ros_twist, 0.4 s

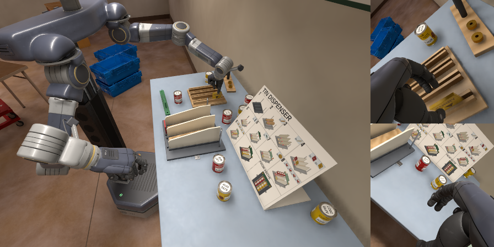R 335 -440 245, -1 0 -100, 86 51 -1, 59, tips 15 10 124, 24 83 125, 7 83 125, -10 40 66, -21 39 59. L 579 258 99, 0 0 -100, 34 -94 0, 35, tips 15 -22 124, 24 -72 125, 7 -71 126, -10 -41 66, -22 -39 59. Base. Camera 579 -688 720, -16 70 -69, 98 17 -5

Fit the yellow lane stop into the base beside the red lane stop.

right_twist: {linear: {x: 0.000, y: 0.000, z: 0.000}, angular: {x: 0.00, y: 0.00, z: 0.00}}
right_gripper: {position: 0.059}
right_thumb: {thumb_x: 0.000, thumb_y: 0.000, thumb_z: 0.000}
right_index: {index_x: 0.000, index_y: 0.000, index_z: 0.000}
right_middle: {middle_x: 0.000, middle_y: 0.000, middle_z: 0.000}
right_ring: {ring_x: 0.000, ring_y: 0.000, ring_z: 0.000}
right_little: {little_x: 0.000, little_y: 0.000, little_z: 0.000}
left_twist: {linear: {x: 0.002, y: 0.000, z: -0.010}, angular: {x: 0.00, y: 0.00, z: 0.00}}
left_gripper: {position: 0.033}
left_thumb: {thumb_x: 0.000, thumb_y: -0.008, thumb_z: 0.001}
left_index: {index_x: 0.000, index_y: 0.007, index_z: 0.000}
left_middle: {middle_x: 0.000, middle_y: 0.008, middle_z: 0.000}
left_ring: {ring_x: 0.000, ring_y: 0.000, ring_z: 0.000}
left_little: {little_x: 0.000, little_y: 0.000, little_z: 0.000}
cmd_vel: {linear: {x: 0.000, y: 0.000}, angular: {z: 0.000}}
